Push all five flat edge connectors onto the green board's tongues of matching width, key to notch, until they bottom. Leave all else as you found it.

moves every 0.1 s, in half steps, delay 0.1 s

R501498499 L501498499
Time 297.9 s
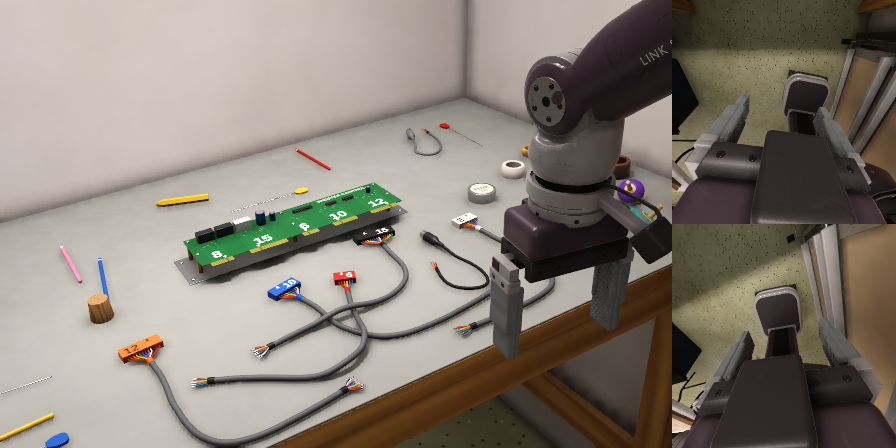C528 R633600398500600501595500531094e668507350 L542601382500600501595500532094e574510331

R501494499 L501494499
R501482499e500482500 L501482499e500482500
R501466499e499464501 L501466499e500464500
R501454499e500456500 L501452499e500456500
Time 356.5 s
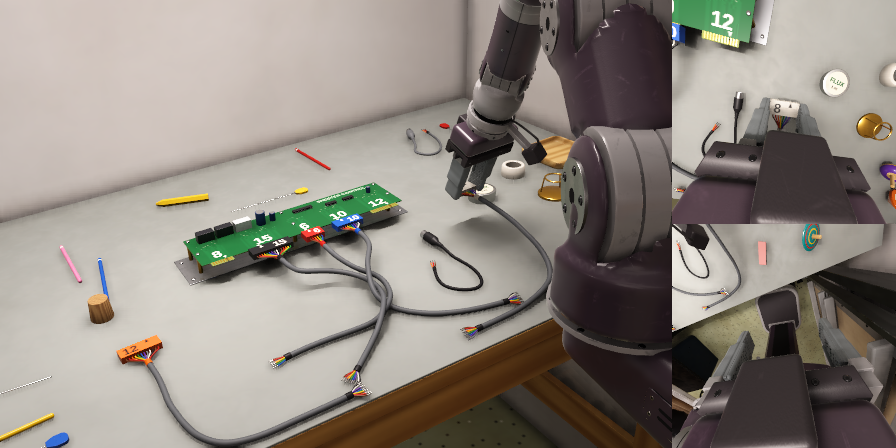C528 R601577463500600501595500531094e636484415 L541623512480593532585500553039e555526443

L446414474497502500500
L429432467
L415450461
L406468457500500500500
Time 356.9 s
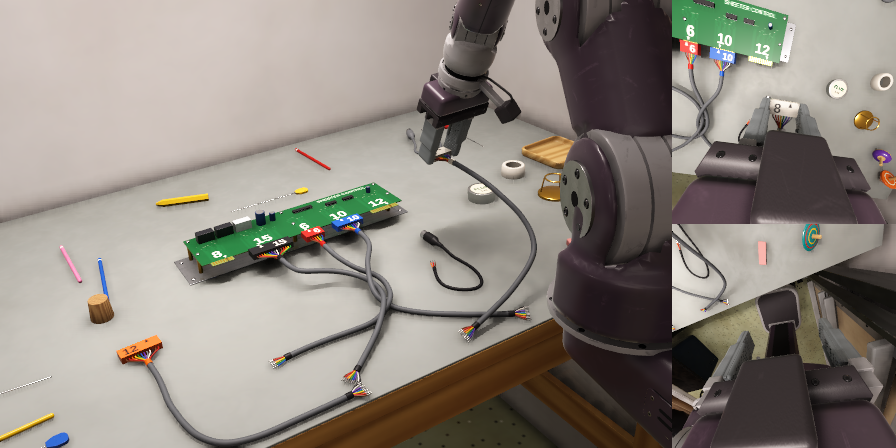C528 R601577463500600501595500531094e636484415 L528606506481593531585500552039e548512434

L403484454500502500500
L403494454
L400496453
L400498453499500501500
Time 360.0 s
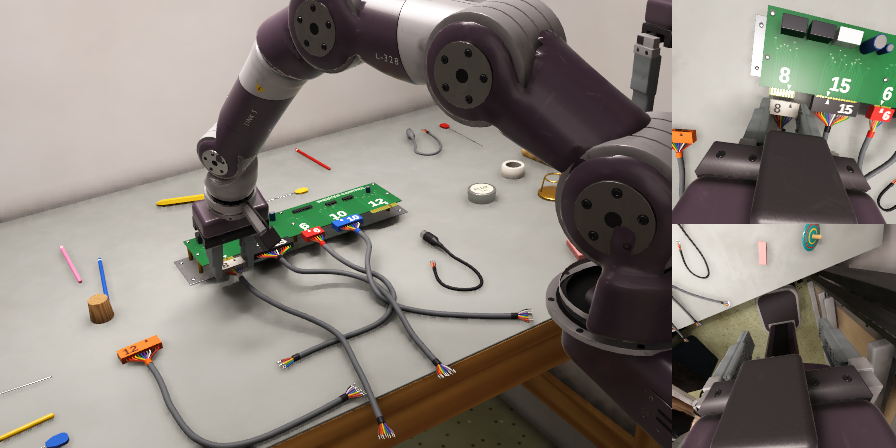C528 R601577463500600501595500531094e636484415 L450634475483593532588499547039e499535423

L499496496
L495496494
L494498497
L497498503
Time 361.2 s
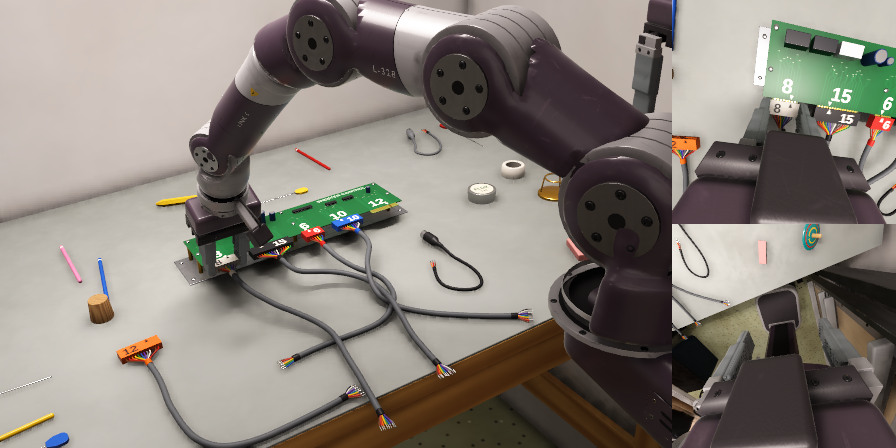C528 R601577462500600501595500531094e636484415 L447634478483593532588500548039e498539424

hold
hold
L498496504503500503500
L503496494501500501500
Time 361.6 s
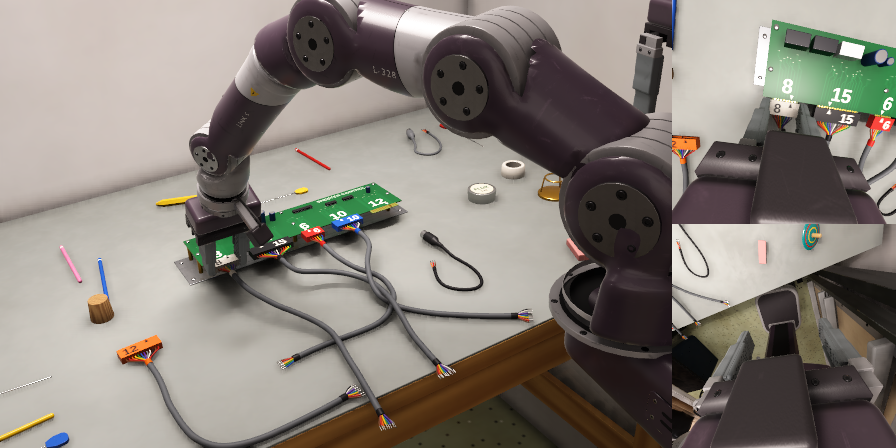C528 R601577462500600501595500531094e636484415 L447634478483593532588500548039e498539424

L506496492
hold
hold
L504494496500500500500
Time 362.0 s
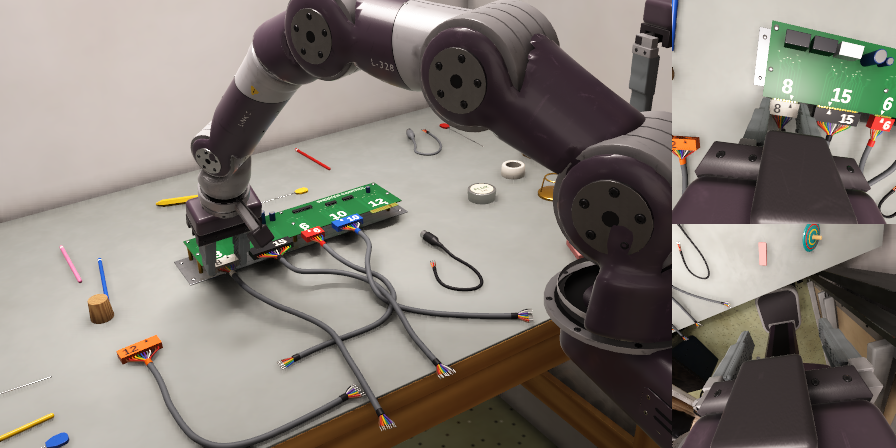C528 R601577463500600501595500531094e636484415 L447634478482593533588500548039e499537423

hold
hold
hold
L503494494500500500511
hold
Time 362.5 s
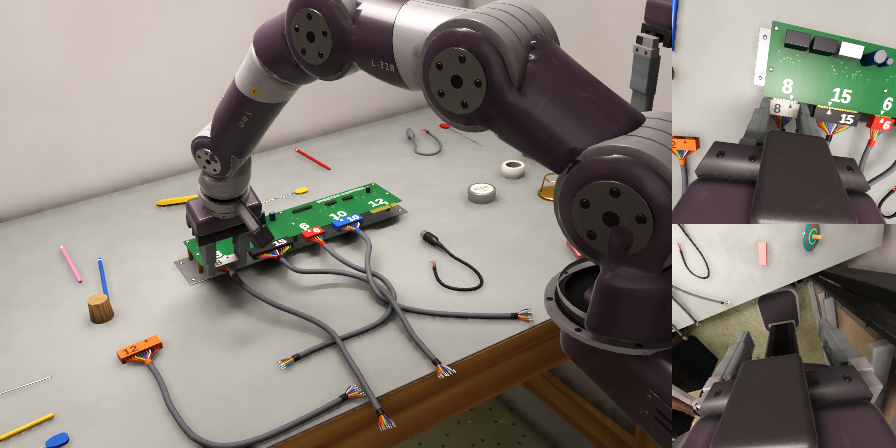C528 R601577463500600501595500531094e636484415 L447634478482593533588500548044e499537423

hold
L503492497
L503482497497500500500
L498470489496500498500
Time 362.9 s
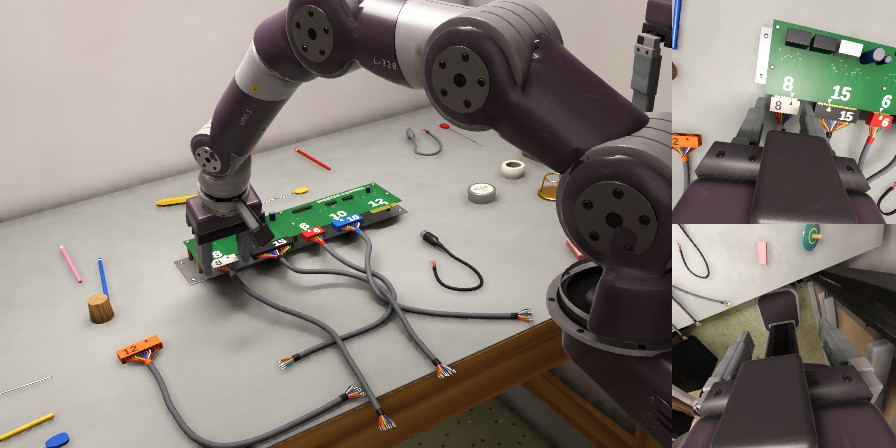C528 R601577463500600501595500531094e636484415 L447632477482593532588500548050e499536423

L490460477497500497520
L475466455497498497500
L460480433494496497500
L452492419492496497500
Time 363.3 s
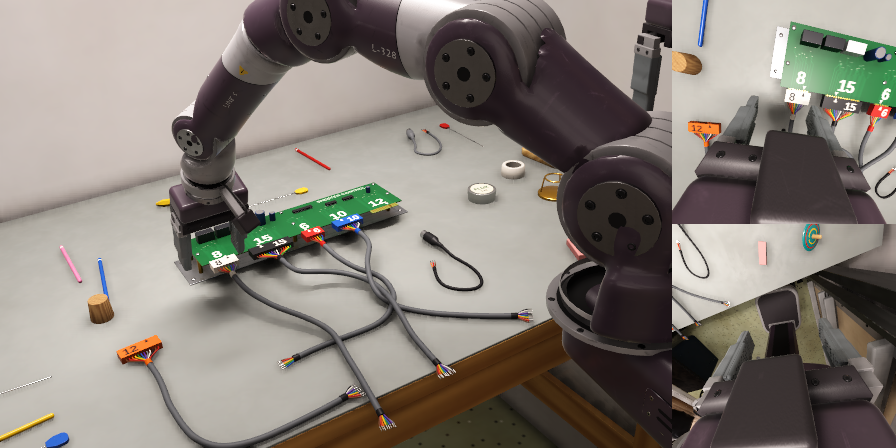C528 R601577463500600501595500531094e636484415 L443626469484594530587500549070e498532419

L447498413490496495500
L446504411490494495500
L447508413490494495500
L455512422492496497500
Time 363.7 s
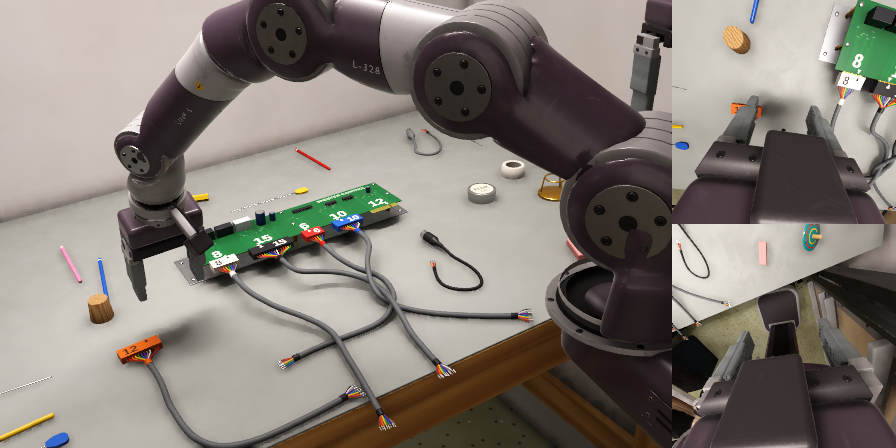C528 R601577463500600501595500531094e636484415 L431626451486596523586500552070e491533411

L463516436494496497500
L474514454496496498500
L487510471496498498500
L495504486
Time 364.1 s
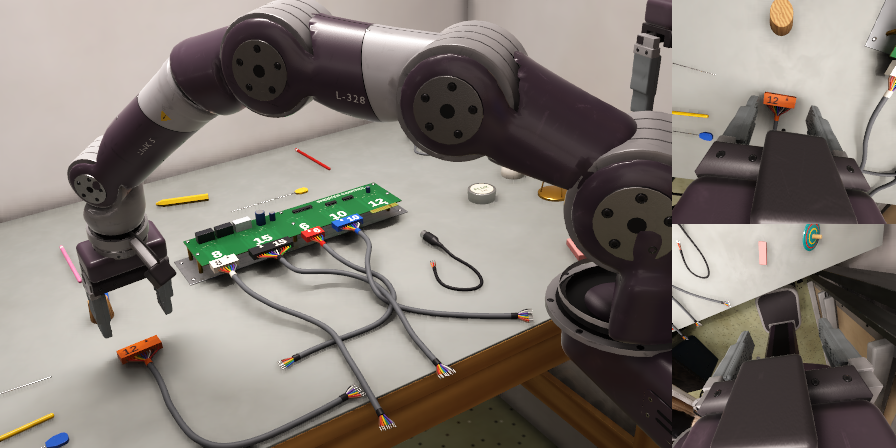C528 R601577463500600501595500531094e636484415 L423630438489598519584499554070e485538405

hold
hold
L503498500
hold
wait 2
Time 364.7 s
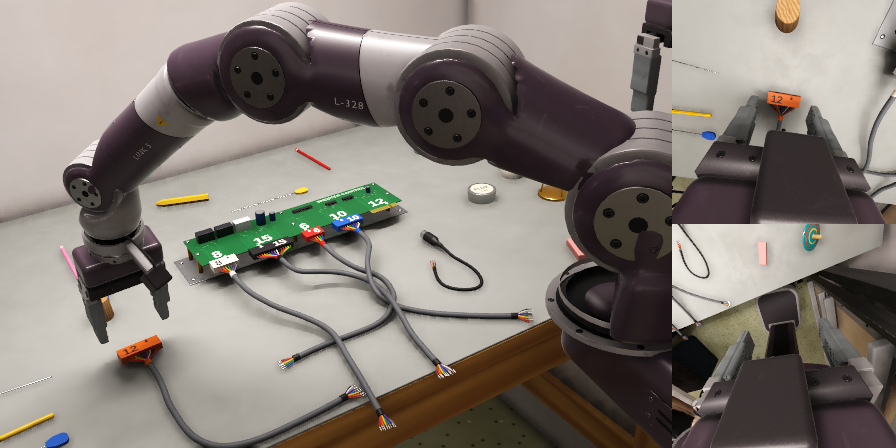C528 R601577463500600501595500531094e636484415 L423630437489598518584500554070e485539404

hold
hold
L503496500
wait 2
L504504499
L504512499
L504524499
L506534497
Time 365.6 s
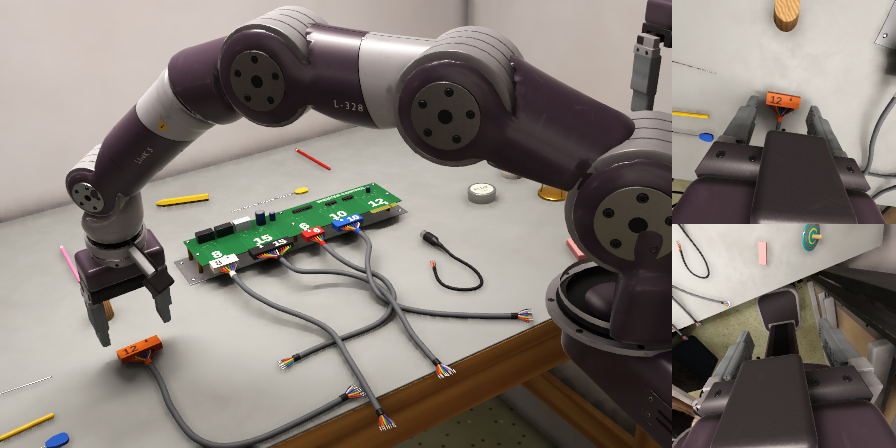C528 R601577463500600501595500531094e636484415 L423632437489598518584500554070e485540404

L503534497
L503528497
L501520499
L503514500
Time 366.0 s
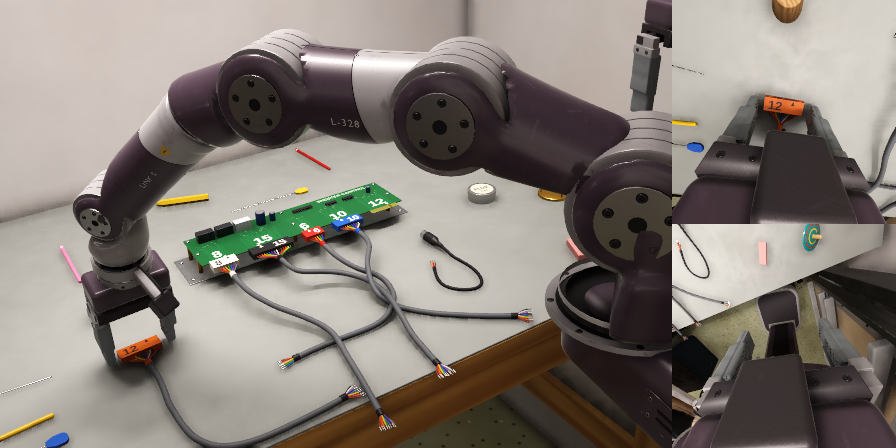C528 R601577463500600501595500531094e636484415 L423640437489598518584500554070e483545405

L503504500
hold
hold
L501498499499500501460
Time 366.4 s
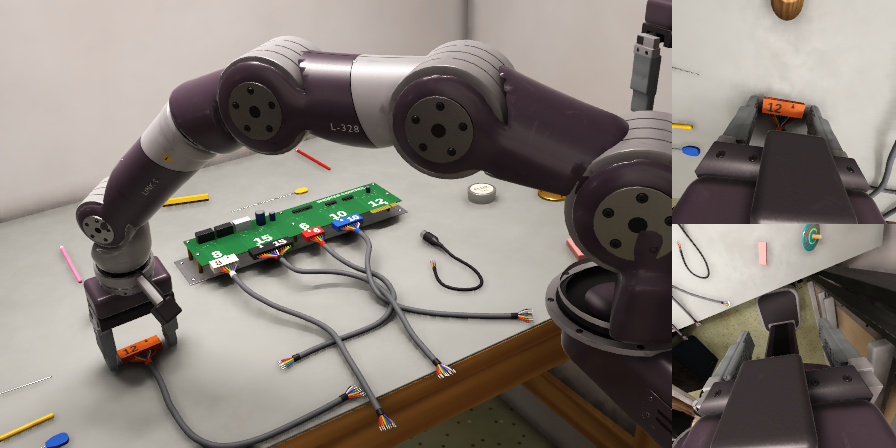C528 R601577463500600501595500531094e636484415 L423641437489598518584500554070e483547405

L501498499499500501460
L503496500500500500460
L501496499500500500490
L501498499500500500490
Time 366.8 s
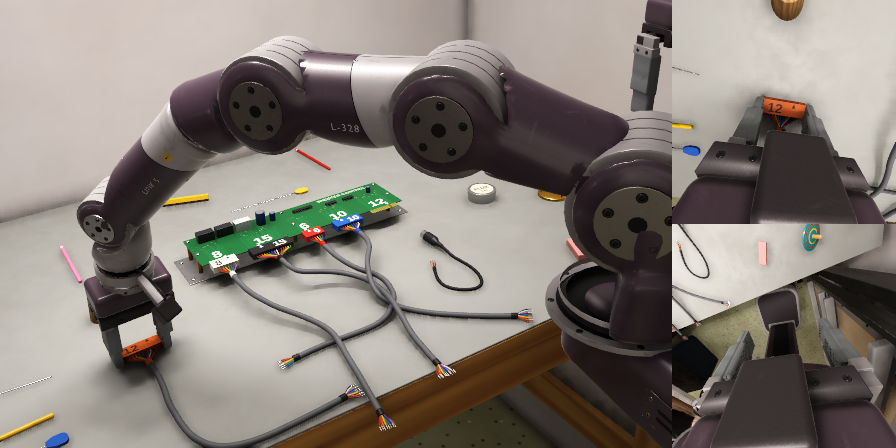C528 R601577463500600501595500531094e636484415 L423641437488598517584500554055e483547405

L503498497500500500490
hold
hold
hold
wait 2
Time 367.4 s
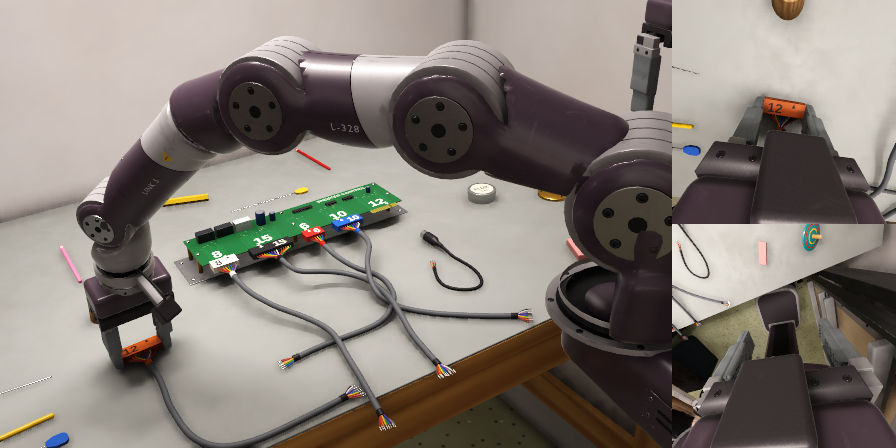C528 R601577463500600501595500531094e636484415 L423641437488598517584500554055e483547405

L503486500
L503472500
L503450500
L506430500
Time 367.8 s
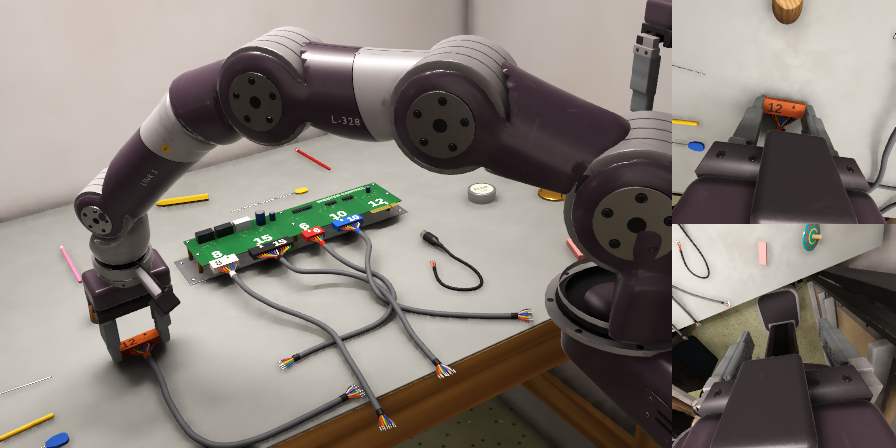C528 R601577463500600501595500531094e636484415 L423638437488598517584500554055e484545405

L510408505500502500500
L521398511
L537400523
L554410535501502499500
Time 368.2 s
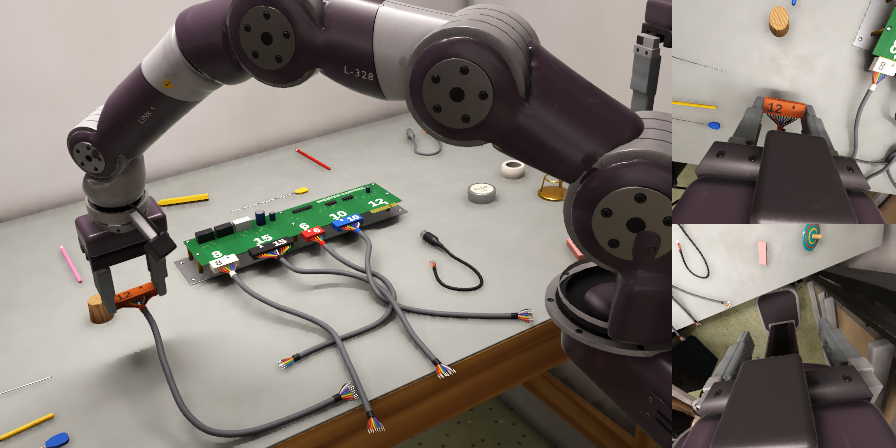C528 R601577463500600501595500531094e636484415 L426618439488598518584501553055e488531404

L569430545
L580450554499502499500
L588470560499502499500
L591484563
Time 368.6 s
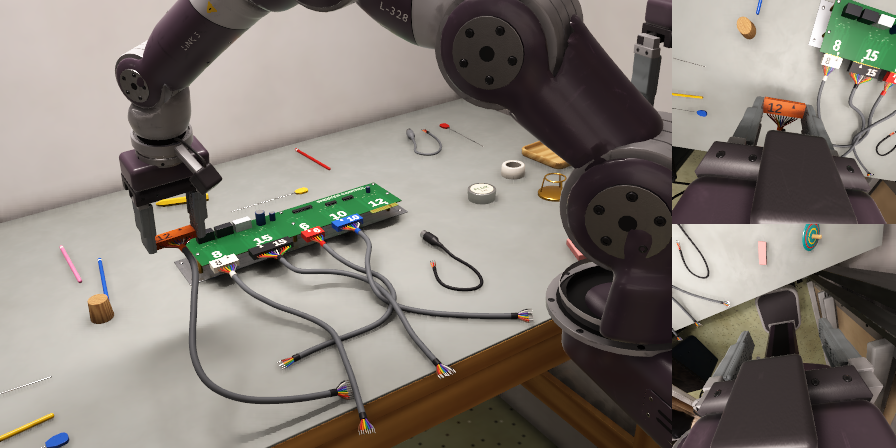C528 R601577463500600501595500531094e636484415 L441605450488598518585501552055e499517407

L592492562501502499500
L592496562
L592496562500502497500
L594498563
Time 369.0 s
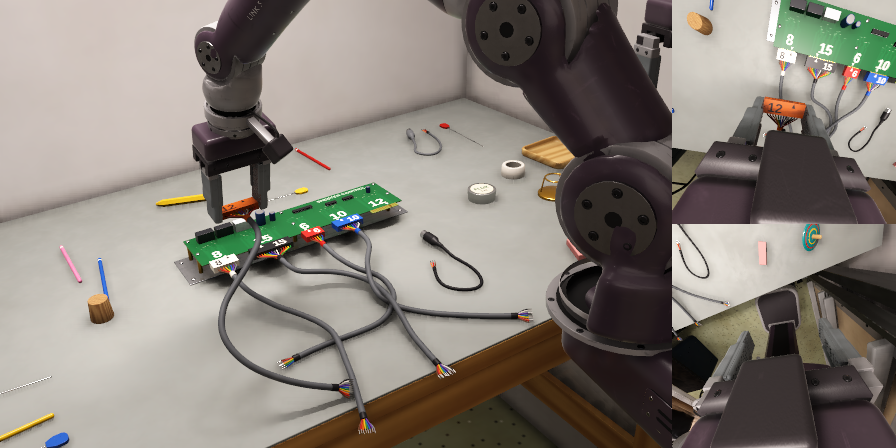C528 R601577463500600501595500531094e636484415 L460604464488598518586501552055e509511414

L592498562500502500500
L592498562
L594498563501502499500
L591498563
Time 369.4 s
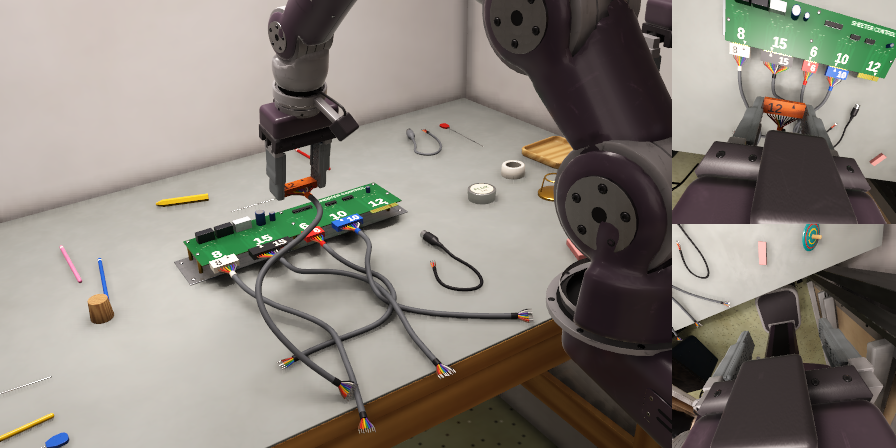C528 R601577463500600501595500531094e636484415 L480604478488598518586501551055e520509421

L589500562501502499500
L592504562
L589516562
L584530559501502499500
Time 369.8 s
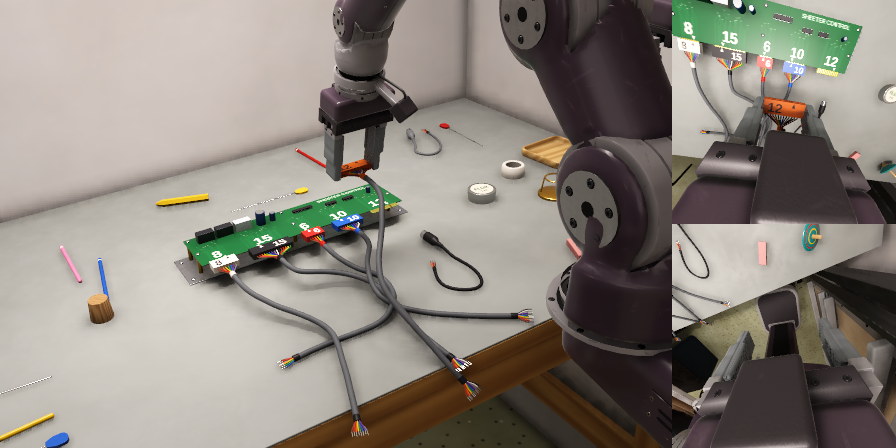C528 R601577463500600501595500531094e636484415 L499605492489598518587501550055e529511428

L574550551
L561570539501502499500
L539586524
L521590514503502500500
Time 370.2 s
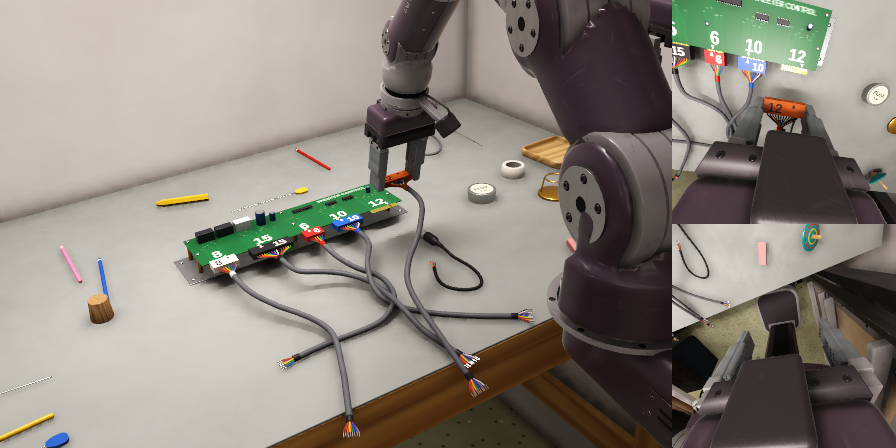C528 R601577463500600501595500531094e636484415 L514618503489598518587500549055e536520438

L505576512
L494558514
L488530516
L488510516
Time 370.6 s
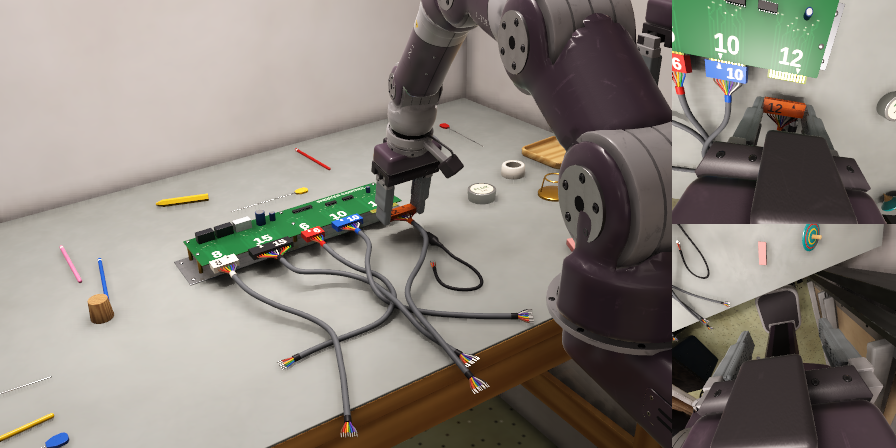C528 R601577463500600501595500531094e636484415 L515633506490598519588500548055e536532444

L493500510
hold
hold
hold
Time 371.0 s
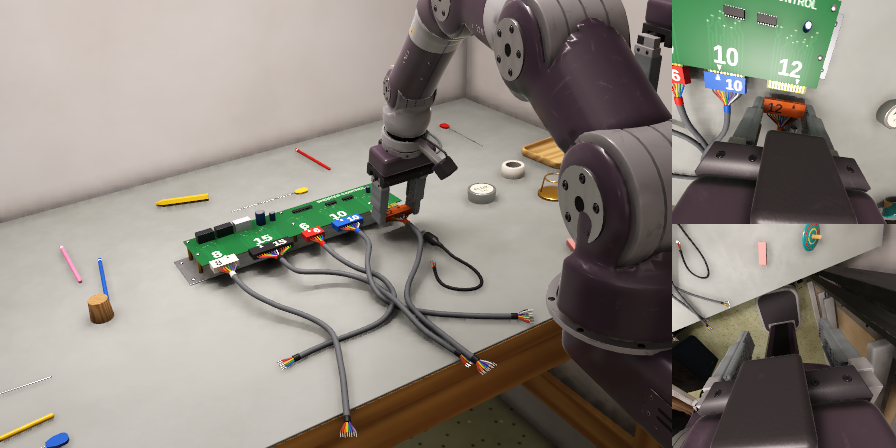C528 R601577463500600501595500531094e636484415 L513634509489598519588500548055e535535445

hold
hold
hold
L500500497
hold
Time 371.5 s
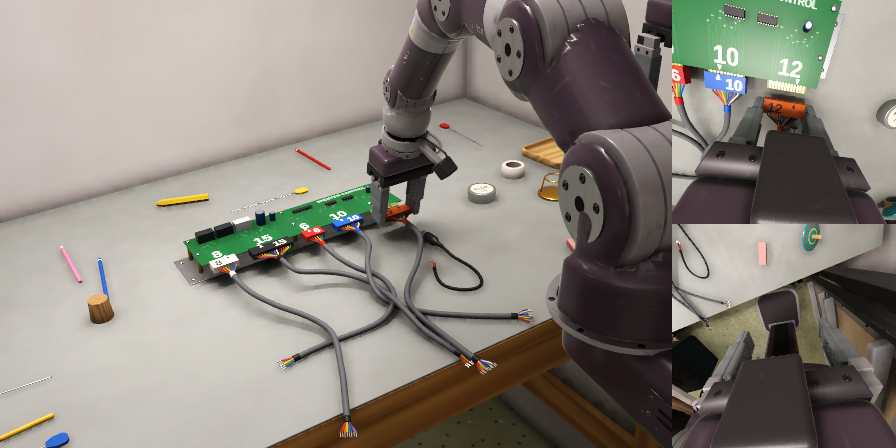C528 R601577463500600501595500531094e636484415 L513634509489598519588500548055e535535445

hold
hold
L495498507
L489498515497500500500
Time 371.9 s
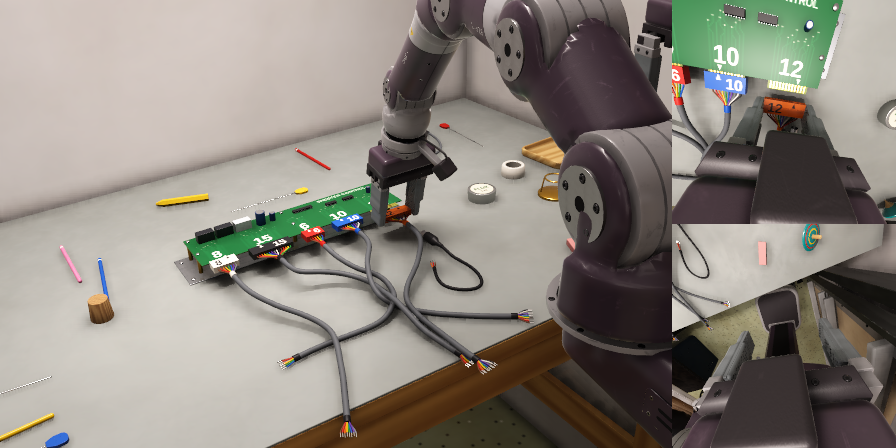C528 R601577463500600501595500531094e636484415 L513634509489598519588500548055e535536445

L489498515
L494500511
L492498512503500500500
L489498518504500502500
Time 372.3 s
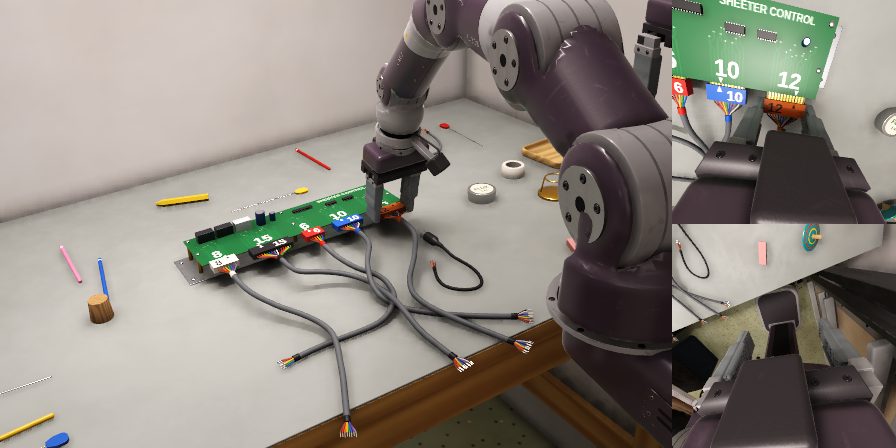C528 R601577463500600501595500531094e636484415 L511634512490598518588500548055e534539446

L488498522506500503500
L485498525
L486498524
hold
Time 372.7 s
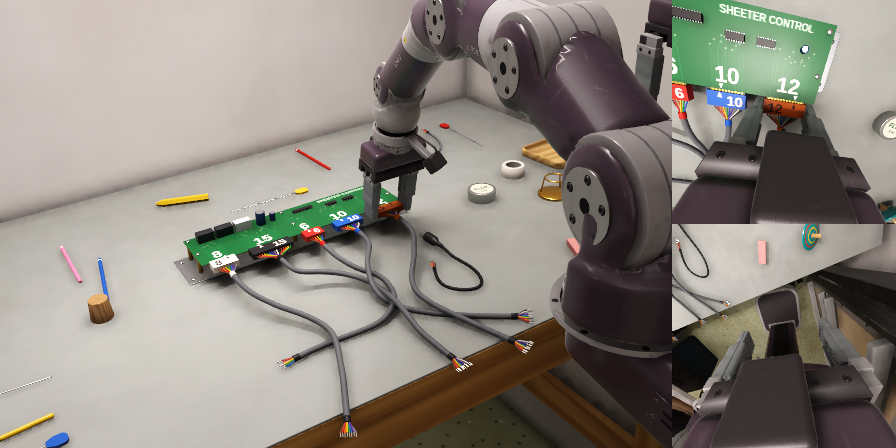C528 R601577462500600501595500531094e636484415 L510634513490598517588500548055e533542447

hold
hold
L495498507506500503500
L503496494504500502500
L503496492
